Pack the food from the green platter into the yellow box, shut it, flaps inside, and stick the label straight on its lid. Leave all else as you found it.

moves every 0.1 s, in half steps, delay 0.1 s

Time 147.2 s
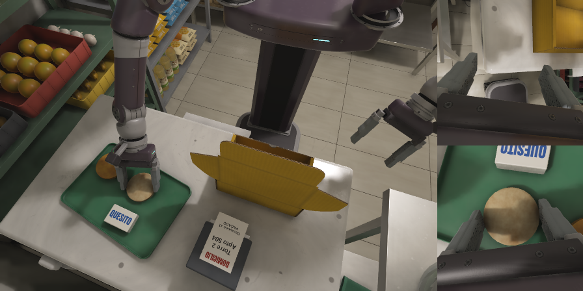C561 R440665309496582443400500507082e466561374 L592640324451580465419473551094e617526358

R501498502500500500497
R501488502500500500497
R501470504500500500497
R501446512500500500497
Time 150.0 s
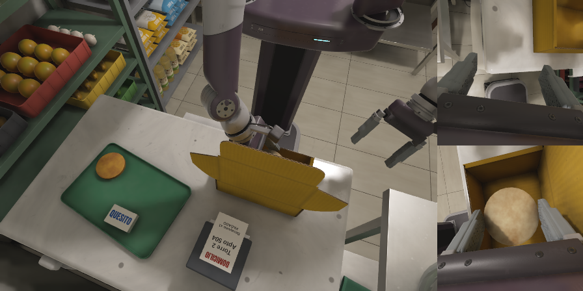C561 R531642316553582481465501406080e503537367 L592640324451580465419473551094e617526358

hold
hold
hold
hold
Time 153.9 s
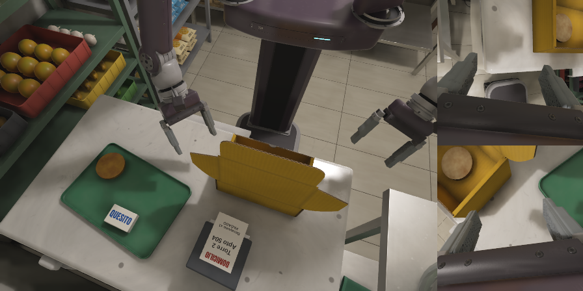C561 R479641332529582451414500449094e479530384 L592640324451580465419473551094e617526358

R382508494501536502500
R383508496501534502500
R383508496501534502500
R382508499501534502500
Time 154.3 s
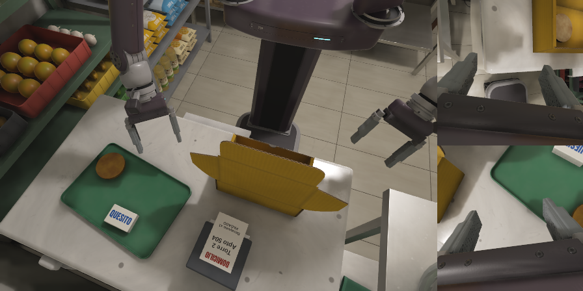C561 R454643331516582445404500472094e468534387 L592640324451580465419473551094e617526358

R381508503499534502500
R381510505499532502500
R386514506501530502500
R398522498501528502500
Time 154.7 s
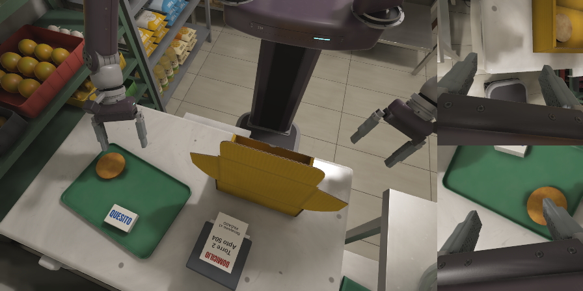C561 R429645331503582443400500494094e458539389 L592640324451580465419473551094e617526358

R420534486501522502500
R448540475499514502500
R473540470
R491528475
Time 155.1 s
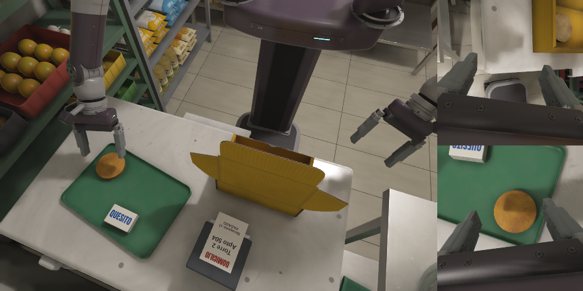C561 R415652327496582443400500507094e452550388 L592640324451580465419473551094e617526358

R499512488
hold
hold
hold
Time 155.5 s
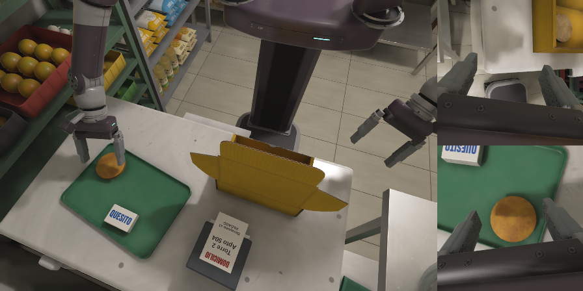C561 R414655325495582443400499508094e451554386 L592640324451580465419473551094e617526359

R503512503
R504526507
R502532508499502498500
R502532506
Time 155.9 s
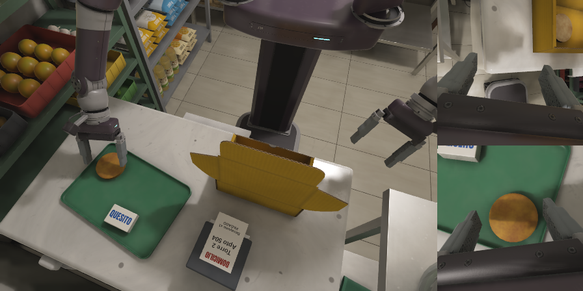C561 R414659325495582443400499508094e451557386 L592640324451580465419473551094e617526358

R501530504500500500500
R501524502
hold
R502502501
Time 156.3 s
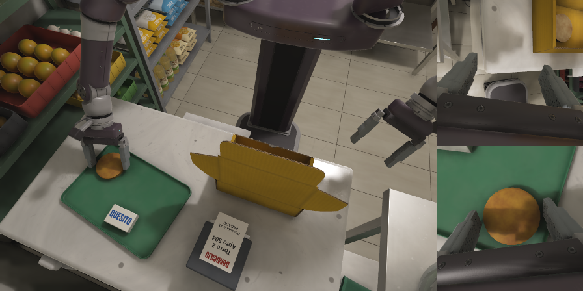C561 R414665326495582443400500508094e450563386 L592640324451580465419473551094e617526358

hold
hold
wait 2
R501498502500500500497
hold
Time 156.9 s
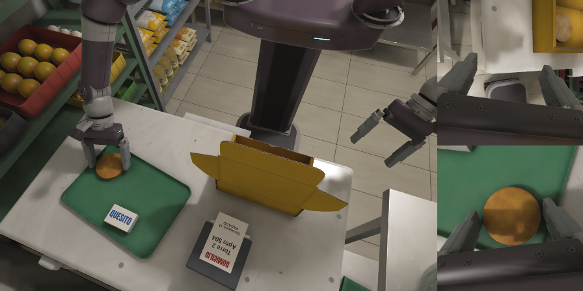C561 R414665326495582443400500508094e450563386 L592640324451580465419473551094e617526358

R502498501500500500497
hold
R502498501500500500497
hold
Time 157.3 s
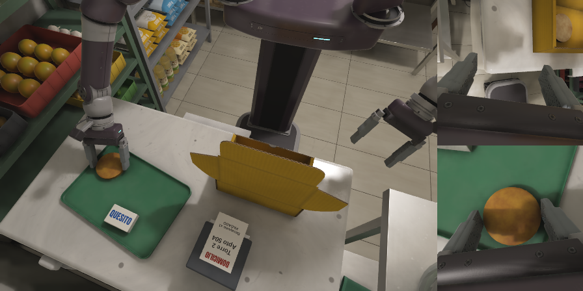C561 R414665326495582443400500508085e450563386 L592640324451580465419473551094e617526358

R501498502500500500497
hold
R501498502500500500497
R502498501500500500497
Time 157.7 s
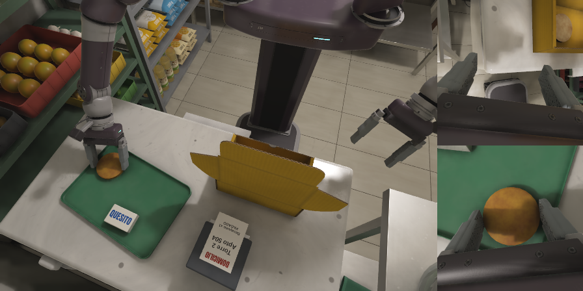C561 R414665326496582443400500508083e450563386 L592640324451580465419473551094e617526358

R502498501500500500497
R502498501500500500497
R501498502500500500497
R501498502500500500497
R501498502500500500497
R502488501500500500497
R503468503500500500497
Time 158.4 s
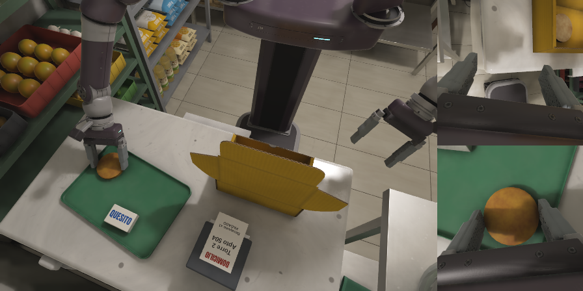C561 R414665326496582443400500508081e450563386 L592640324451580465419473551094e617526358

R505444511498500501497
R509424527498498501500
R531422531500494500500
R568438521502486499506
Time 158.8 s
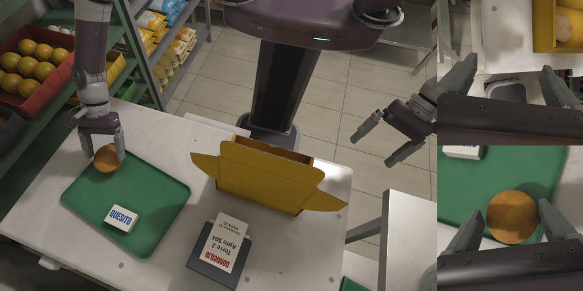C561 R416653329495582443400500507082e451553388 L592640324451580465419473551094e617526358

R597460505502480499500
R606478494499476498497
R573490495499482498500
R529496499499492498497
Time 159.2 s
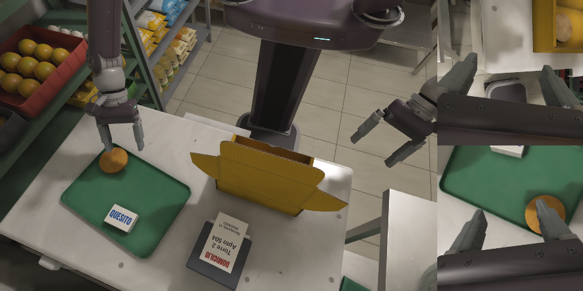C561 R435645330503582443400499494075e459540389 L592640324451580465419473551094e617526358

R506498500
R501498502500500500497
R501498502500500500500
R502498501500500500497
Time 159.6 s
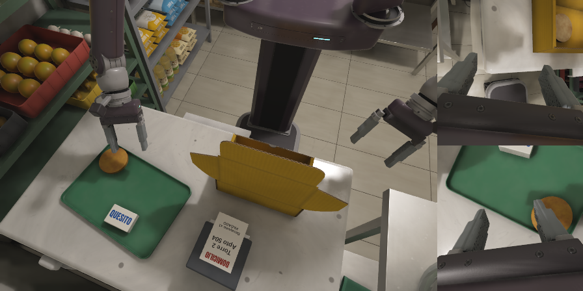C561 R436645329504582443400500492069e461540388 L592640324451580465419473551094e617526358

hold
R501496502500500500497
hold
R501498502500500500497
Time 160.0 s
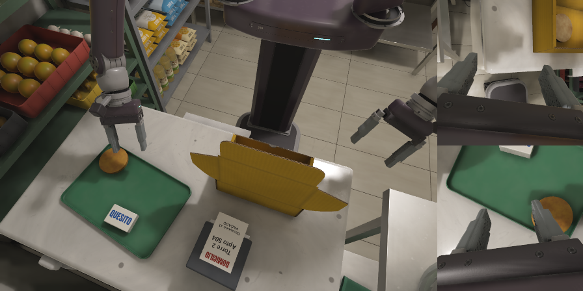C561 R436645329504582443400500492063e461539388 L592640324451580465419473551094e617526358

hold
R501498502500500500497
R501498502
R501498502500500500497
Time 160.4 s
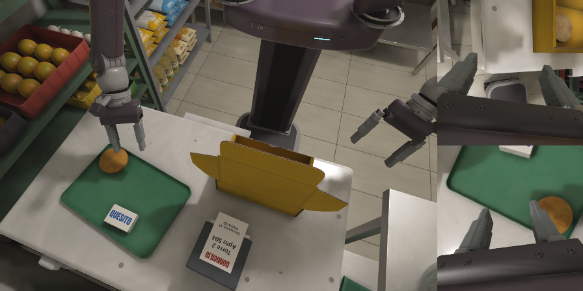C561 R436645329504582443400500492057e461539388 L592640324451580465419473551094e617526358

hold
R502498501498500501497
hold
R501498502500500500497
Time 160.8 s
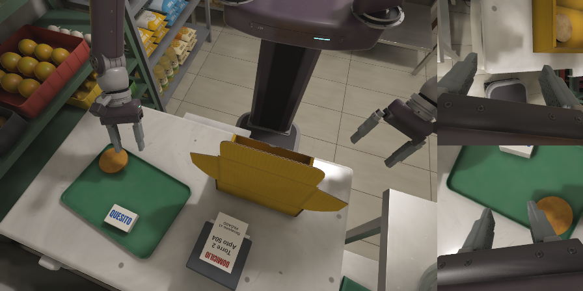C561 R436645329504582443400500492051e461540388 L592640324451580465419473551094e617526358

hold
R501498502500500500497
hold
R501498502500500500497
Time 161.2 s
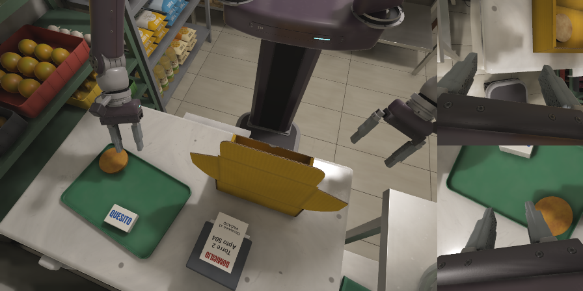C561 R436645329504582443400500492045e461540388 L592640324451580465419473551094e617526358

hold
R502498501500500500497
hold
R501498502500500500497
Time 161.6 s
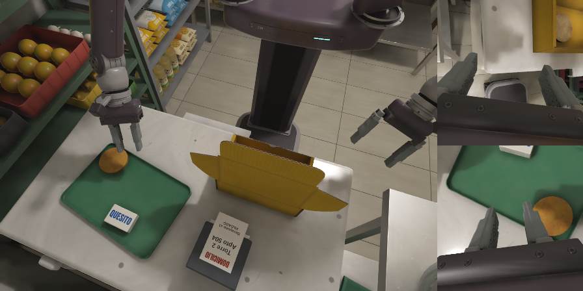C561 R436645329505582443400500492039e461540388 L592640324451580465419473551094e617526358

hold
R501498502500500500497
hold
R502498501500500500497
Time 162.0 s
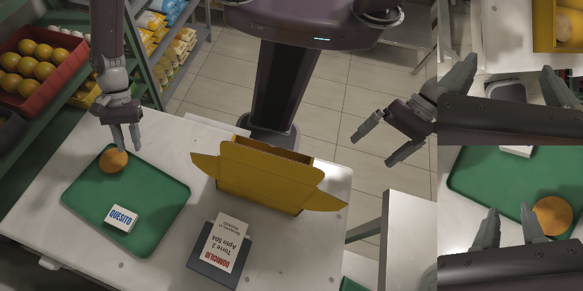C561 R436645329505582443400500492033e460540388 L592640324451580465419473551094e617526358

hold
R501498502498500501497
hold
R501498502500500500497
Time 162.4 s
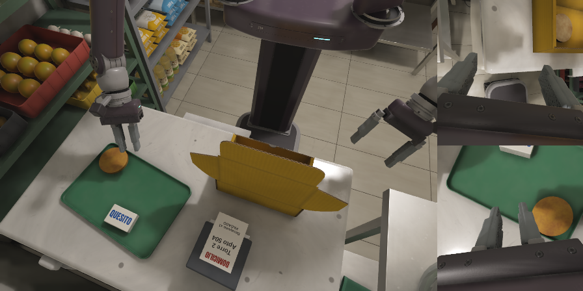C561 R436645329504582443400500492027e461540388 L592640324451580465419473551094e617526358

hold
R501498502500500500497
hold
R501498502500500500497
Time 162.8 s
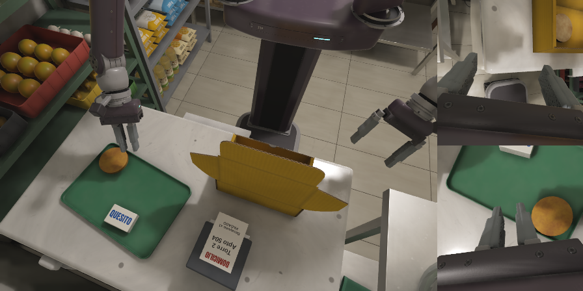C561 R436645329505582443400500492021e460540388 L592640324451580465419473551094e617526358

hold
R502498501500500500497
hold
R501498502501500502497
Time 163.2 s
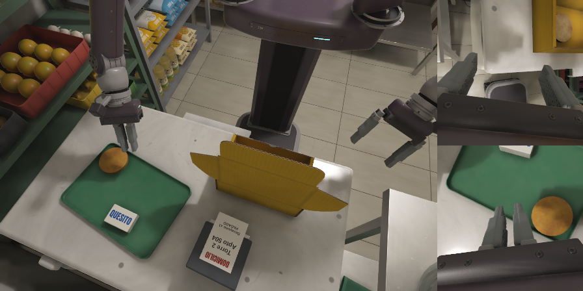C561 R436645329505582443400500492015e460540388 L592640324451580465419473551094e617526358

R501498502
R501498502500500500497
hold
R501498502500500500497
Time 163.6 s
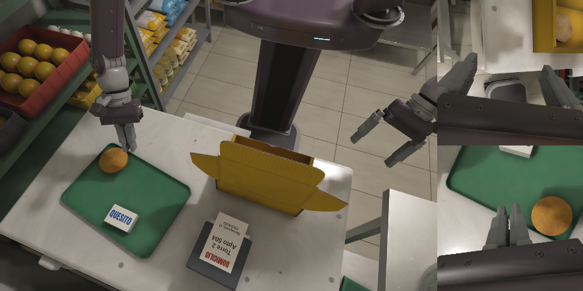C561 R436645329504582443400500492008e461539388 L592640324451580465419473551094e617526358

hold
R494500502498500501540
R476508502498496501540
R459516503500494500540
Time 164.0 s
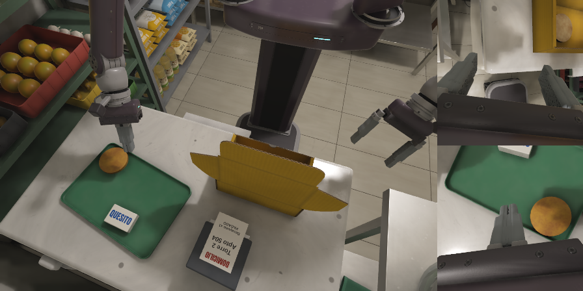C561 R435646329504582443400499492015e460540388 L592640324451580465419473551094e617526358

R445520504500492500540
R439522506500492500540
R441524505500492500525
R449526503500494500500
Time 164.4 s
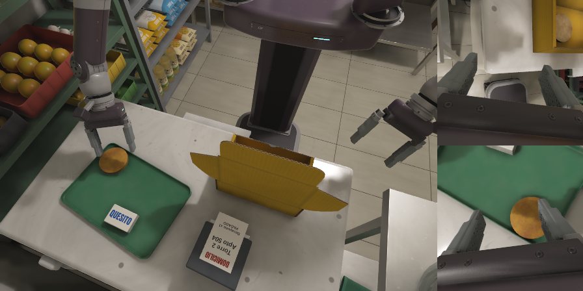C561 R423650330508582443401500486093e453547389 L592640324451580465419473551094e617526358

R462524504
R478518502
hold
hold
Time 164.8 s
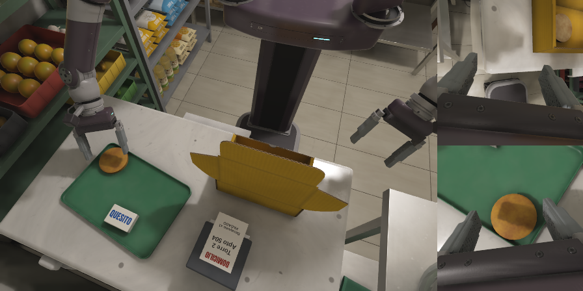C561 R416656330510582444401500483094e448556390 L592640324451580465419473551094e617526358

R502496501
hold
R501498502
hold
R501502502
R502506501
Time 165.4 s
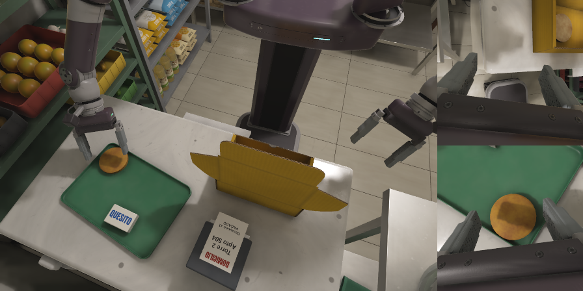C561 R416655330509582444401500484094e448556390 L592640324451580465419473551094e617526358

R502510499
R502510499
R502510499
R502508499
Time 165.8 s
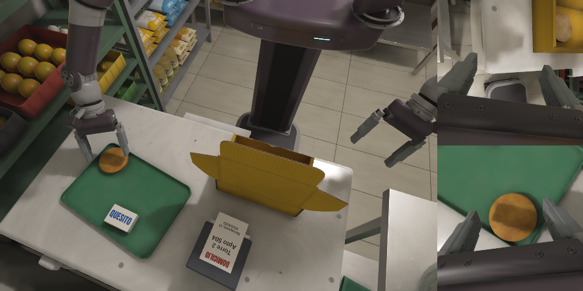C561 R416658330509582444401500484094e447558390 L592640324451580465419473551094e617526358

R502508501
R501508502498500501500
R501510502
R501510502
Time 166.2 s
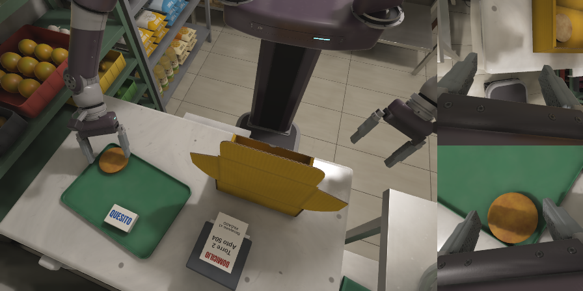C561 R416660330509582443401500484094e447560390 L592640324451580465419473551094e617526358

R502510501
R502508501
R502508501
R501510502
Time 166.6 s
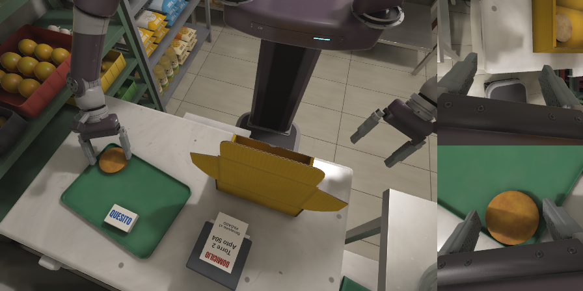C561 R416663330509582443401500484094e447563390 L592640324451580465419473551094e617526358

R501510502
R502510501
R502508501
R501508502
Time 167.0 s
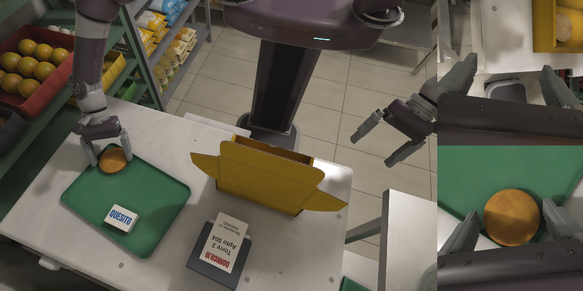C561 R416665330509582443401500484094e447565389 L592640324451580465419473551094e617526358

R501510502
hold
R502498501
hold
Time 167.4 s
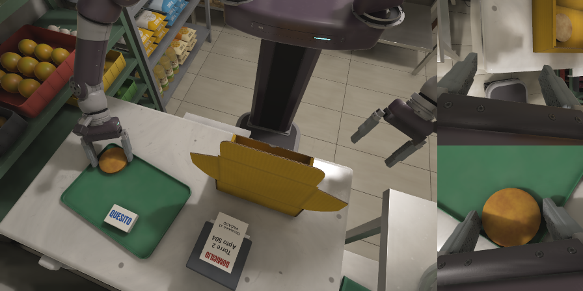C561 R416666330509581443401500484094e446566389 L592640324451580465419473551094e617526358

hold
hold
hold
hold
R501498502500500500497
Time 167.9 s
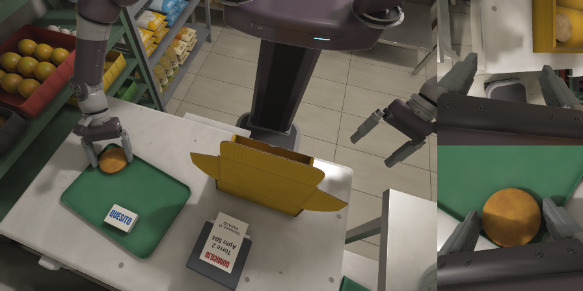C561 R416666330509582443401500484094e447566389 L592640324451580465419473551094e617526358

hold
R502498501500500500497
R502498501
R502498501500500500497
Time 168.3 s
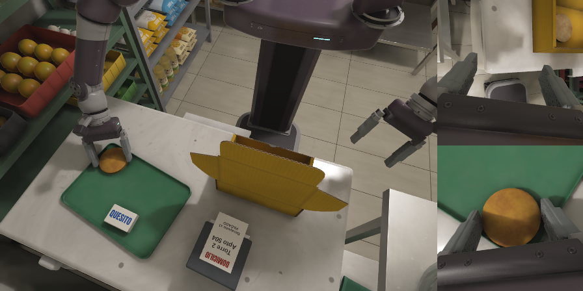C561 R416666330509582443401500484088e447566389 L592640324451580465419473551094e617526358

hold
R501498502500500500497
hold
R501498502500500500497
R502498501500500500497
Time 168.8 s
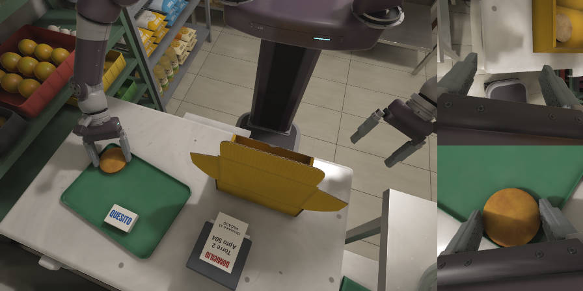C561 R416666330509582443401500484083e447566389 L592640324451580465419473551094e617526358

R502498501500500500497
R502498501500500500497
R502498501500500500497
R502498501500500500497
R502498501500500500497
R502498501500500500497
R502498501500500500497
hold
R502498501500500500497
hold
R502494501500500500497
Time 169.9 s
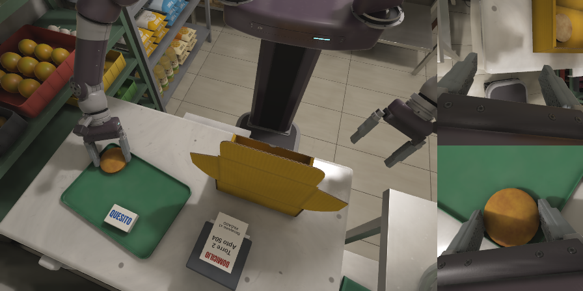C561 R416666330509582443401500484081e447566389 L592640324451580465419473551094e617526358

R503478503
R502458506
R501434518500498500497
R508418529
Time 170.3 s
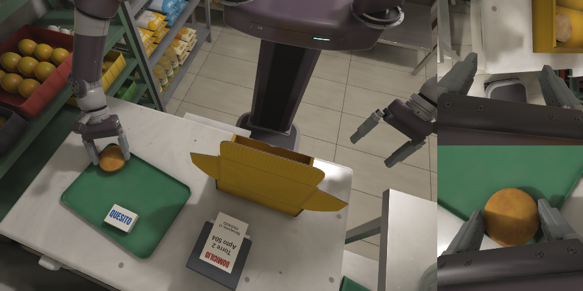C561 R416662330509582443401500484080e447562390 L592640324451580465419473551094e617526358

R542428524500492500500
R578446512500486500500
R601466498500482500500
R607480490500480500500
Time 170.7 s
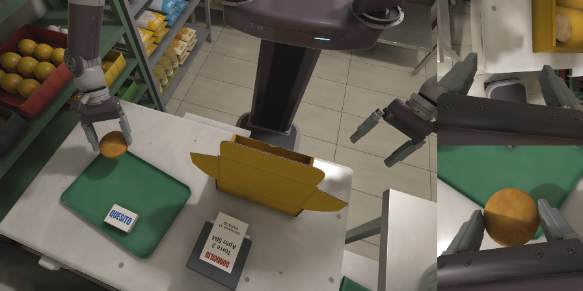C561 R424648335512582444402499479080e451546392 L592640324451580465419473551094e617526358

R609486489499480498500
R612488493499478498500
R611488497499476498500
R612488499499474498500
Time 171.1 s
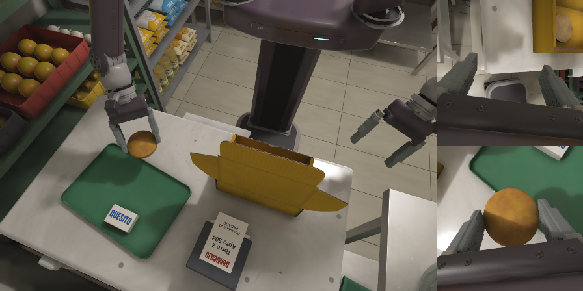C561 R447645332520582446406499465080e461538388 L592640324451580465419473551094e617526358

R612488499500472500500
R610488501502470499500
R611488503501470498500
R611490503499470498500
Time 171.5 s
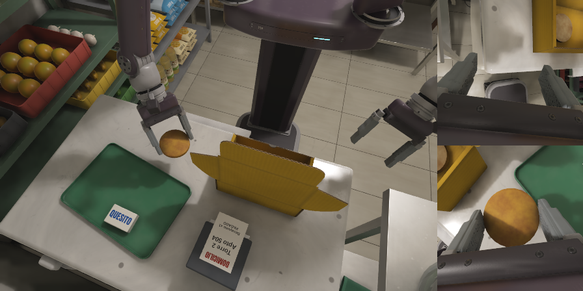C561 R470643331529582451415499447080e472534385 L592640324451580465419473551094e617526358

R610492499499468498500
R610492493499468498500
R608494487499468498500
R604496480499468498500
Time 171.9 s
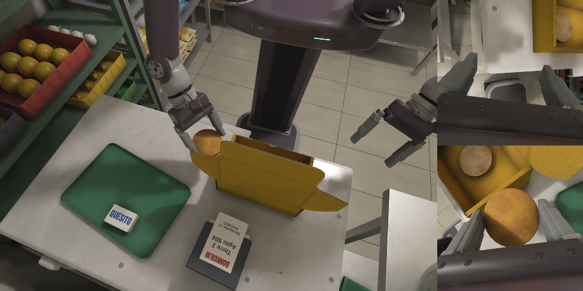C561 R493641331540582459429500430080e483531381 L592640324451580465419473551094e617526358

R602498470500468500500
R598498463500468500500
R594500458499468498500
R589502455498470499500
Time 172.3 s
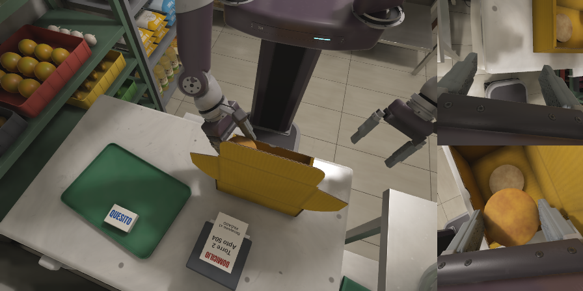C561 R515641324548582470447500415080e495533374 L592640324451580465419473551094e617526358

R574502461498474499500
R554500471499480498500
R529500484
R509498495
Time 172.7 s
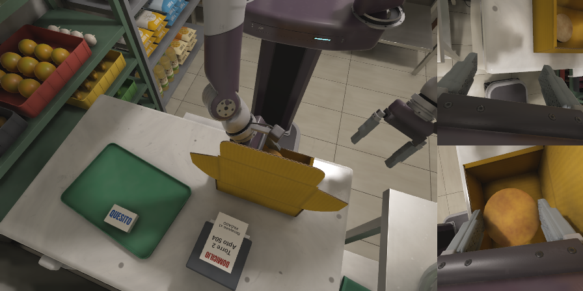C561 R531642316553582480464500407080e504538367 L592640324451580465419473551094e617526359

hold
hold
hold
hold
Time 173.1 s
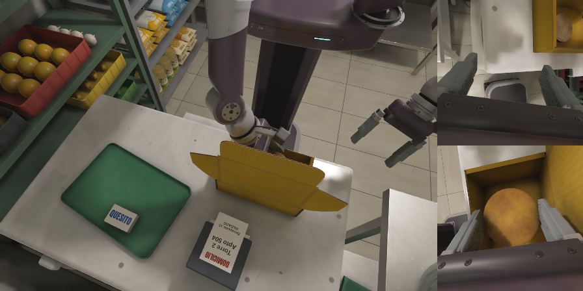C561 R533642315554582480465500406080e504538367 L592640324451580465419473551094e617526359

R497498503
R494498502
hold
R499498502
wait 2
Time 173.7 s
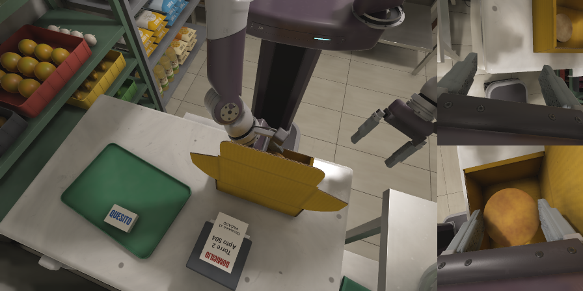C561 R532642315554582480465500406080e504538367 L592640324451580465419473551094e617526358

R501514504
R503530503498498501500
R503548503
R501558504
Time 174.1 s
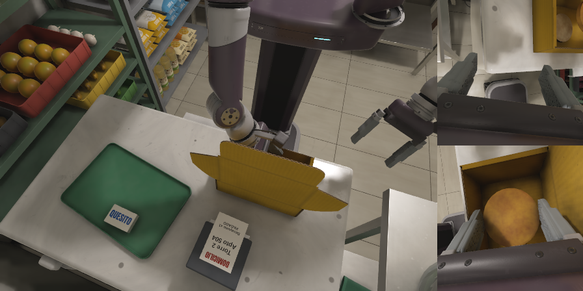C561 R533647315554582480466500406080e504541366 L592640324451580465419473551094e617526358

R499560504
R499554502
R499542502
R499528504
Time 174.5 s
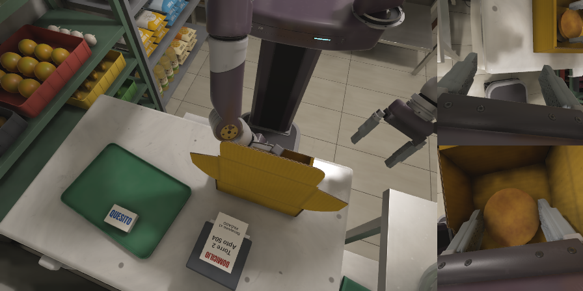C561 R533660315554582480466500406080e504551362 L592640324451580465419473551094e617526358

R499512502
R499502502
hold
hold
R499498502500500500513
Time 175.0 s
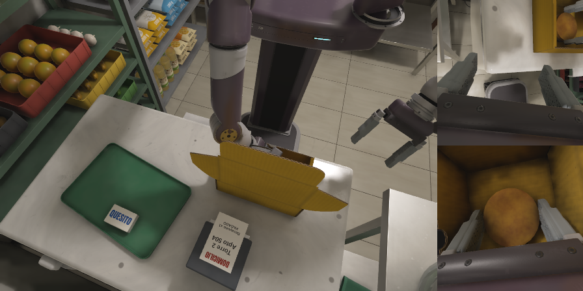C561 R533663316554582480466500406080e504555361 L592640324451580465419473551094e617526359

hold
hold
hold
R501494502
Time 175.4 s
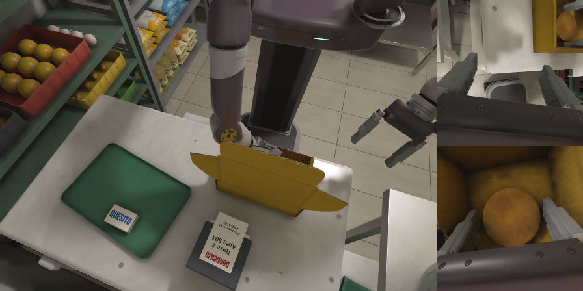C561 R533663316554582480466500406093e504555361 L592640324451580465419473551094e617526358

R501478502
R499458502
R499432502
R495414505500502500500
